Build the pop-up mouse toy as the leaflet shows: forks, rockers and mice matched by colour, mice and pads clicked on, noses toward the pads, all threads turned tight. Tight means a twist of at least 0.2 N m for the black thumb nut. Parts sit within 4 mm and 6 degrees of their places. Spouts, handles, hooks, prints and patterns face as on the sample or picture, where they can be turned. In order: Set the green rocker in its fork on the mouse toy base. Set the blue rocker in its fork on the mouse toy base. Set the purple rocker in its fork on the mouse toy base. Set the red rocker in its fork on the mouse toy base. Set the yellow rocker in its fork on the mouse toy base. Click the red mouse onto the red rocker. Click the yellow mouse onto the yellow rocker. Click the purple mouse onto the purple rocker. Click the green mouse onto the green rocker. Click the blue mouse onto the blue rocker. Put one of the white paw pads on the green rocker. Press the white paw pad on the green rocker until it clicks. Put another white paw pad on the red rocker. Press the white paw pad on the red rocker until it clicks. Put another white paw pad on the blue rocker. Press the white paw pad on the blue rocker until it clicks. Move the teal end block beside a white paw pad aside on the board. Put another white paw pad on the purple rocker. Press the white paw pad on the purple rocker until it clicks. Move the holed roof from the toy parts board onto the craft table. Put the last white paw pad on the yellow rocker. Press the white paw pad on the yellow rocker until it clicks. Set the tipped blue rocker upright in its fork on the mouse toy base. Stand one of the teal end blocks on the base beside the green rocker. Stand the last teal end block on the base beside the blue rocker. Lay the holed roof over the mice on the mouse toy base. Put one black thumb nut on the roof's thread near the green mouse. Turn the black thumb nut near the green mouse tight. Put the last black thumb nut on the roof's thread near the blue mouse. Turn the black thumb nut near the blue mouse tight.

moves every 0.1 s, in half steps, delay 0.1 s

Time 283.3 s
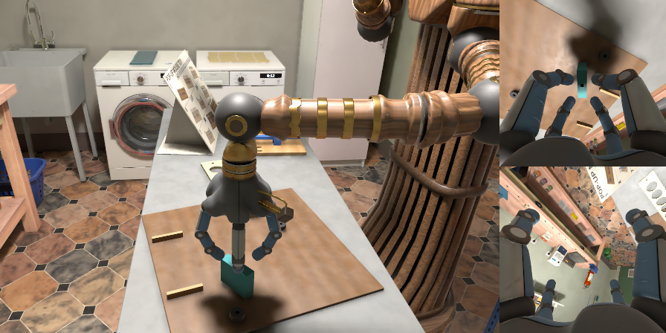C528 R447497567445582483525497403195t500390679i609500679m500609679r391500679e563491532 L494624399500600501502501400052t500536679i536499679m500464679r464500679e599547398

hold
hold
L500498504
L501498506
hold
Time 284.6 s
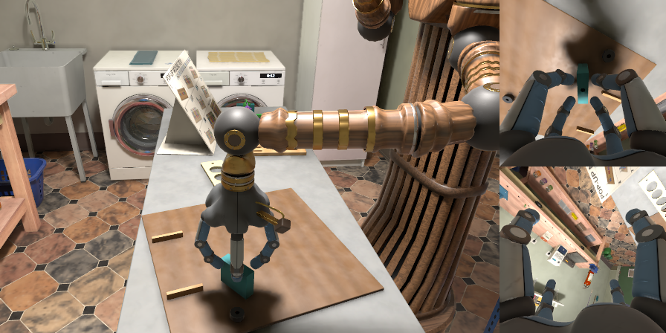C528 R447497567445582483525497403195t500390679i609500679m500609679r391500679e563491532 L494631400500600500502500400052t500536679i536500679m500465679r464500679e598550399

L501508502t500496500m500504500r505500500
Lt500498499i497500499m500503499r502500499
Lt500494497i490500496m500509496r508500497
Lt500497500i497500500m500503500r504500500
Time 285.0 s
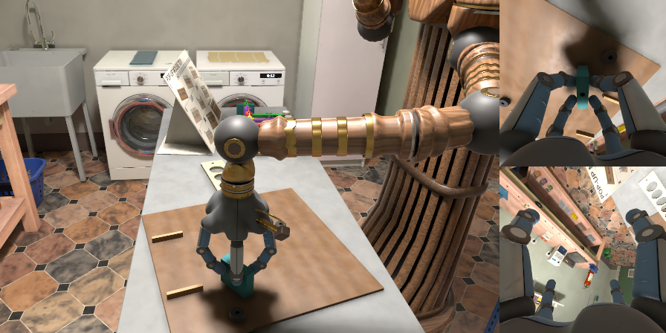C528 R447497567445582483525497403195t500390679i609500679m500609679r391500679e563491532 L494634400500600500502500400040t500530679i530500679m500470679r469500678e598552399

Lt500497499i496500498m500504499r504500499
Lt500493497i490500495m500509496r510500496
Lt500488494i481501490m499517491r517500491
hold
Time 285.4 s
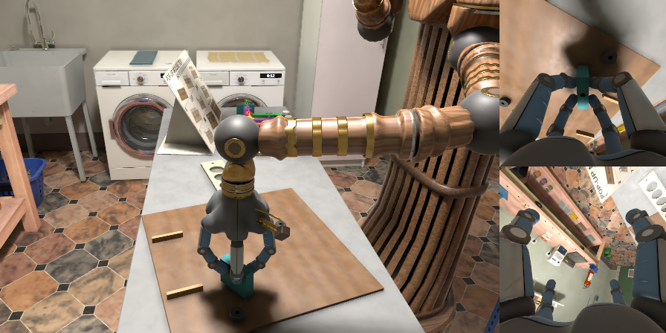C528 R447497567445582483525497403195t500390679i609500679m500609679r391500679e563491532 L494634400500600500502500400033t500527678i526499677m501474677r473501677e598551399

Lr515498492
Lt500490495i484503492
Lr514497493
hold
L502492504
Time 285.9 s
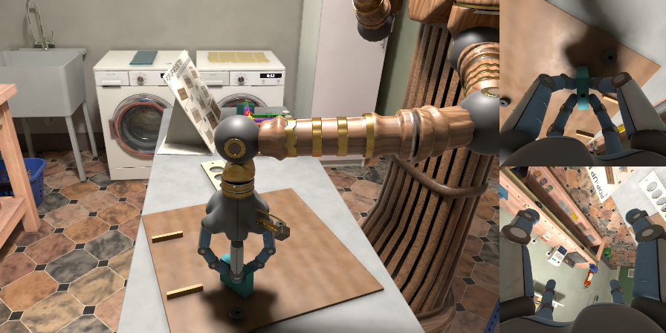C528 R447497567445582483525497403195t500390679i609500679m500609679r391500679e563491532 L494634400500600500502500400030t500526677i525499677m501476676r474502676e598552399

L502472504
L503448505i484504492r514496493
L503418516500498500500
L504402531500496500500e496450500
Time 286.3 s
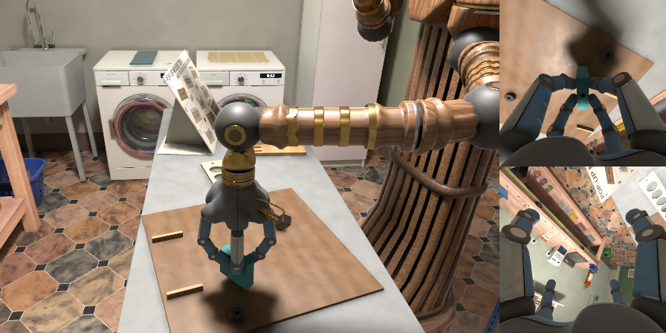C528 R447497567445582483525497403195t500390679i609500679m500609679r391500679e563491532 L494627401500600500502500400031t500526677i525499677m501476676r474501676e598549399

L503416549500492500500i484505492m498514493r514496493
L504444565500490500500
L504470584500488500500e486488507
L505486599499486498500e478490510
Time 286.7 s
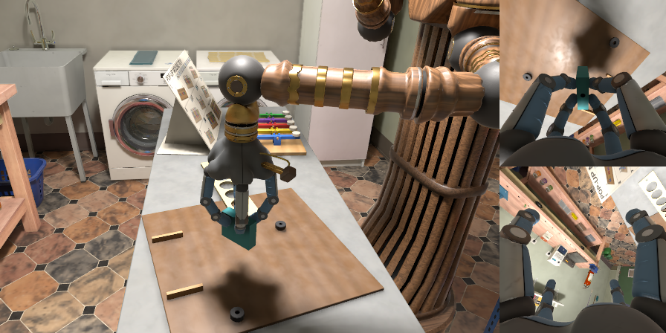C528 R447497567445582483525497403195t500390679i609500679m500609679r391500679e563491532 L494611412499600500509500400031t500526677i525499677m501476676r475501676e599540398

L507492614501484497500e473496513
L508492625502484499500i484506492m497514493r513495493e469498514
L508490629502482499500e460502519
L508490629502482499500e454498524
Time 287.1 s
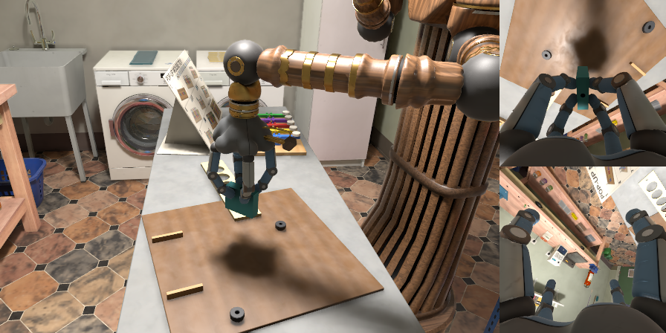C528 R447497567445582483525497403195t500390679i609500679m500609679r391500679e563491532 L495610438500600499521499402031t500526677i525499677m501476676r475501676e594538400

L508492629502482499500e449498528
L509492628502482499500e445500533
L507490627500482500500e440496537
L508492629500482500500i484507491m496514493r513494493e439500540
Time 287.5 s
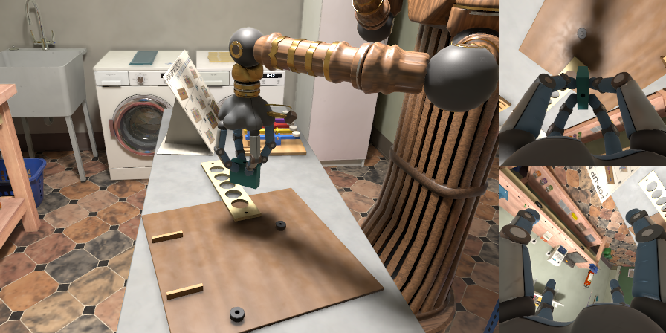C528 R447496567445582483525497403195t500390679i609500679m500609679r391500679e563491532 L497608462500600499534499406031t500526677i525499677m501476676r475501676e584536406

L508492629502482499500e435504546
L508492629502482499500e435502550
L508490629503482501500e432500558
L507490627503482501500e434498562
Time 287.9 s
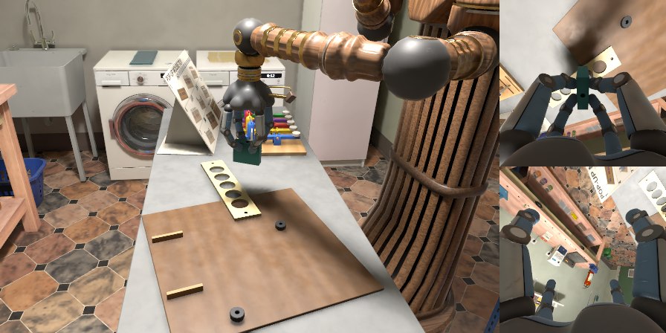C528 R447497567445582483525497403195t500390679i609500679m500609679r391500679e563491532 L498607494500600499548499412031t500526677i525500677m501476676r475501676e570535416

L509492626502482499500e433498569
L509492628500482500500e434496575
L508490629501482502500t501489494i484508491m495514493e436494581
L508490629501484502500e439498586
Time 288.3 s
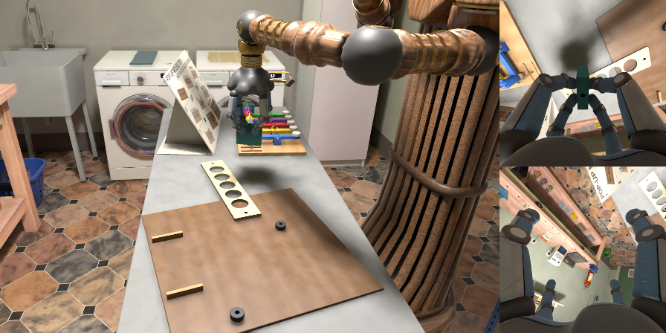C528 R447497567445582483525497403195t500390679i609500679m500609679r391500679e563491532 L500605522500600499560499420031t500526677i525500677m501476676r475501676e555533432

L508492625502484499500e444500588
L508492620502482499500e450498590
L506494608501484502500
L507494594501488502500
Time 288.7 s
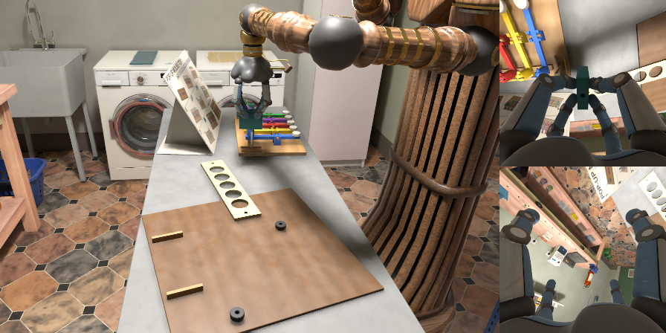C528 R447497567445582483525497403195t500390679i609500679m500609679r391500679e563491532 L501604546501600500569499428031t500526677i525500677m501476676r475501676e543531452

L506494574502490499500
L507494557503492501500e484498545
L504498536501494502500t501489494i484509491m494513493r513493493
L503498521
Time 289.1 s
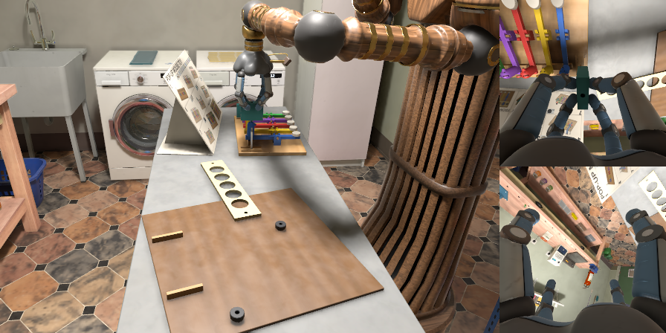C528 R447497567445582483525497403195t500390679i609500679m500609679r391500679e563491532 L502603564500600500575499434031t500526677i525500677m501476676r475501676e537531466

hold
hold
hold
L503498501
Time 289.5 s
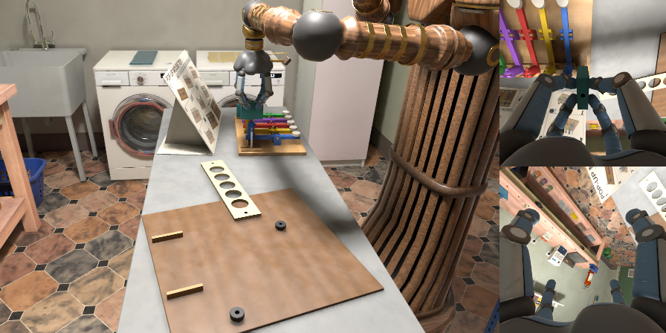C528 R447497567445582483525497403195t500390679i609500679m500609679r391500679e563491532 L502603566500600500576500435031t500526677i525500677m501476676r475501676e536531469

hold
hold
Lt501489494i484510491m493514493
L502498499
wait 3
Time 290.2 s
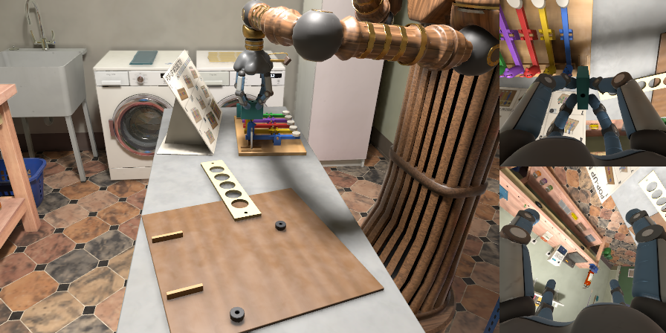C528 R447497567445582483525497403195t500390679i609500679m500609679r391500679e563491532 L502603566500600500576500435031t500526677i525500677m501476676r475501676e536531468

L504512498
L505528497
L505542497
L502552499
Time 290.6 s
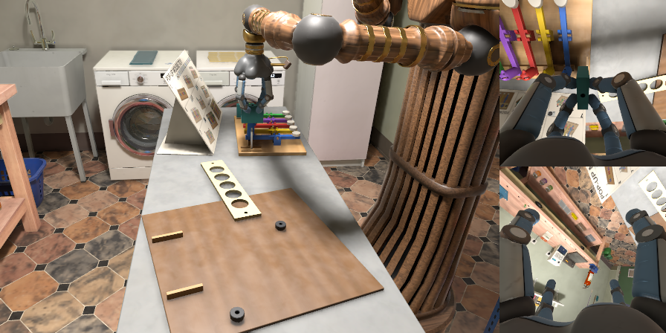C528 R447497567445582483525497403195t500390679i609500679m500609679r391500679e563491532 L502607566500600500576500435031t500526677i525500677m501476676r475501676e536533468

L502556499e499528498
L503556501
L503554501
L503554501
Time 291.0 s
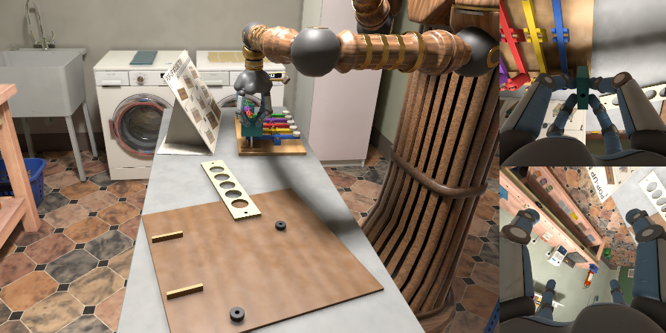C528 R447497567445582483525497403195t500390679i609500679m500609679r391500679e563492532 L502619565500600500576500435031t500526677i525500677m501476676r475501676e535539468

L503546501t501489494m492513493r513492493
L503532501t501489494
L503514501t501489494e501506497
Lt501489494
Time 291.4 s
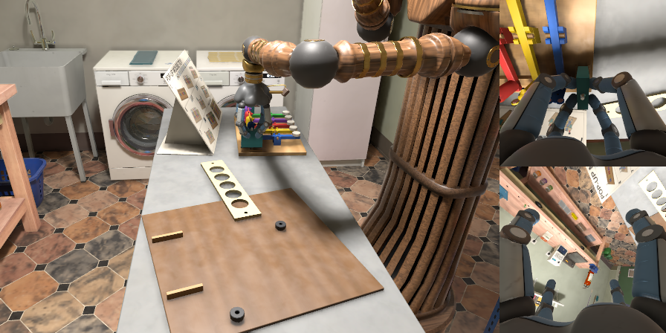C528 R447497567445582483525497403195t500390679i609500679m500609679r391500679e563491532 L503630566500600500576500435031t500526677i525500677m501476676r475501676e535546468

Lt501489494
Lt501489494
L501500502t501489494
L501506502t501489494
L501512502t501489494
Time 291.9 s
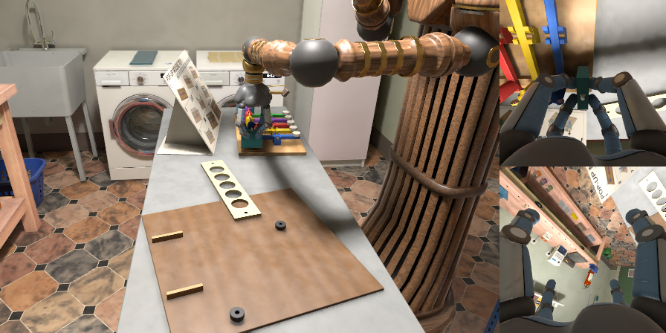C528 R447497567445582483525497403195t500390679i609500679m500609679r391500679e563491532 L502629566500600500576500435031t500526677i525500677m501476676r475501676e535545468

L501512502t501489494m491513493
L501510502t502489494
L503506501t502489494
Lt502489494
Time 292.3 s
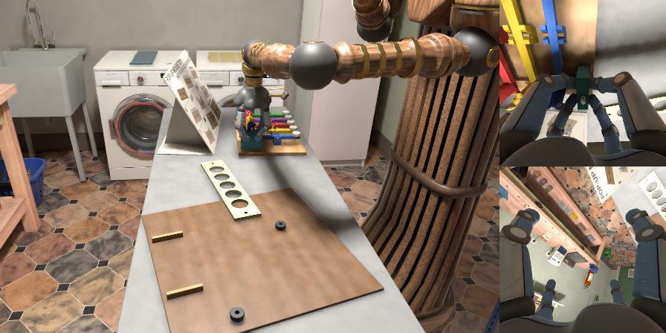C528 R447497567445582483525497403195t500390679i609500679m500609679r391500679e563491532 L502632566500600500576500435031t500526677i525500677m501476676r474501676e535547469

Lt502489495i485511492
Lt502489494
Lt501492496i488508494m496510495r510496495
Lt500497499i496503499m498503499r503498499
Lt500501500i501500500m500499500r499500500
Lt500501500i501500500
Lt500502500i502501500m499498500r498499500
L501500502t500502500i502501500m499498500r497499500
Lt500503500i503501500m499497500r497499500
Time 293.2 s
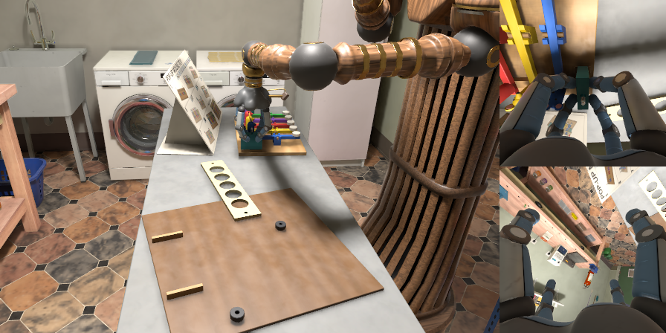C528 R447497567445582483525497403195t500390679i609500679m500609679r391500679e563491532 L502633566500600500576500435035t500528677i527499677m502474677r473502676e535547468

Lm499497500r497499500
Lt500502500
Li502500500m500498500
L502494499t500502501i503500501m500497501r498500501
L502476499t500503501i504500501m499496502r497500502
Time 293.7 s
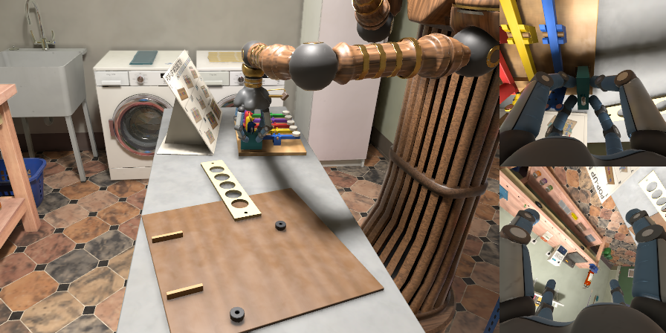C528 R447497567445582483525497403195t500390679i609500679m500609679r391500679e563491532 L502633566500600500576500435041t500531677i530500677m501471677r469501676e535547469

L502454499t500503501m499496502
L499438489500498500500t500502501i503500501r497499501e503468488
Re494498501 L495434476t500504501i505500501m500495501r496499501e508462479
L489458459500496500500t500509500i510500500m500490500r490499500e512474465
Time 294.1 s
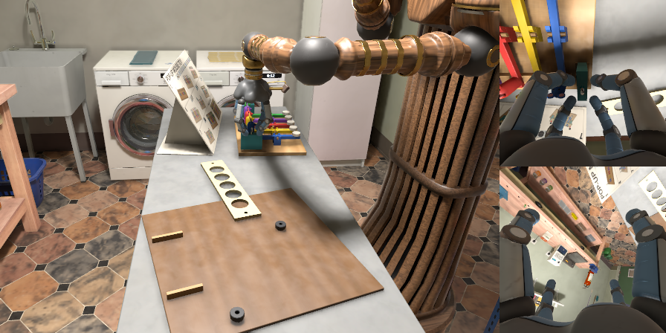C528 R447497567445582483525497403195t500390679i609500679m500609679r391500679e563491532 L502624565500600500576500435048t500534678i534500678m500467678r467501678e536543467

L486486442500492500500t500514500i514500500m500485500r486500500
L479498422500490500500t500517500i517500500m500483500r482500500
L474504406500488500500t500518500i518500500m500481500r481500500e531506430
L470506390499486498500t500518500i519500500m500481500r481500500e535502428
